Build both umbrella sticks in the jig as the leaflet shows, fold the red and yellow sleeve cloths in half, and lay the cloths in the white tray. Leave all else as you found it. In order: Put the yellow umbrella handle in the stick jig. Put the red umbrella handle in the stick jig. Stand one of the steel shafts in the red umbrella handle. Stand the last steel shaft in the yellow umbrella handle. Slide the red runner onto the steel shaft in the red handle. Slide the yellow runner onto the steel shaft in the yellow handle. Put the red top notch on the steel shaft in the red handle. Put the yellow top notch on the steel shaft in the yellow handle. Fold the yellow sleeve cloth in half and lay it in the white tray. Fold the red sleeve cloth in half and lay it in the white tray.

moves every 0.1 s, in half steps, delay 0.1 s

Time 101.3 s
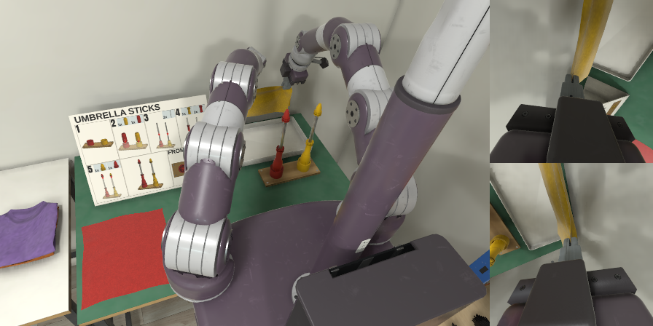C547 R548673498487592538471460587002e565591414 L503673484481582555525558422002e501602388

R523564571515498507500 L522564568532510498500
R519564557515496513500 L518566554525514494500
R518566535513494519500 L513568536514514490500
R513566504506488525500 L509568505504512489500
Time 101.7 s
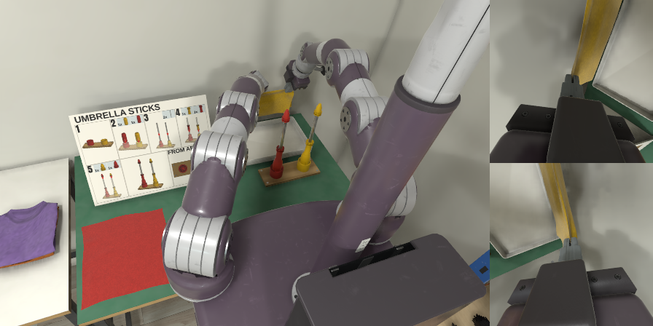C547 R553686513482588543472453584002e569610424 L509687499486569571521572434002e503624393

R512564477499484527500 L507566477495506490500
R513558454495484528500 L509564454482502490500
R517554442493484527500 L513562441473502491500
R518552439493486523500 L516562434468502489500
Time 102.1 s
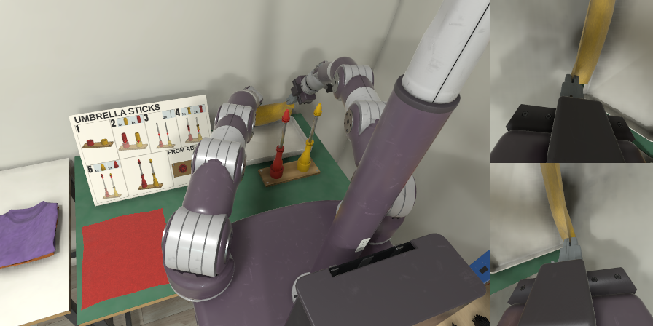C547 R556700511461583541473448581002e577621426 L512701497495572569523568431002e502631394

R519554437491488520500 L514562431466500489500
R517556434488488517500 L514562433468500489500
R517556434485490514500 L514560433472500491500
R518552439484494503500 L513556435475500492500
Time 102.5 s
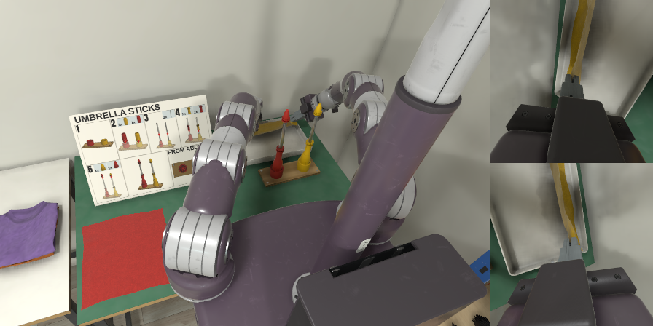C547 R560712499446578531473448581002e585627425 L516713484501586552527549417002e502630394

R516544444487500494500 L511548441480500496500
R514536452491504489500 L507540447482500496500
R512528458495506484500 L506532456485500495500
R510522463499506483500 L504526461487500496500
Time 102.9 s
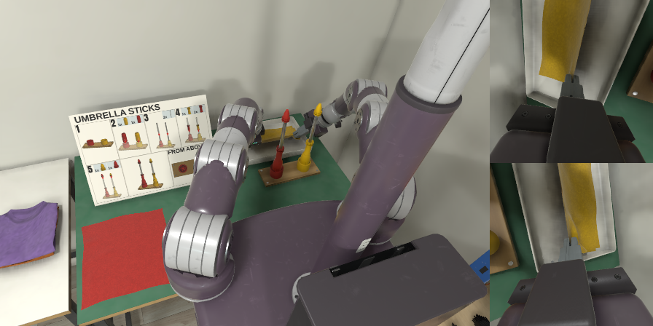C547 R563722488446581524472456585002e587629424 L520724473505592539529536411002e503632394

R508516469501506485500 L502522467487500496500
R505510478 L499512479
hold
hold
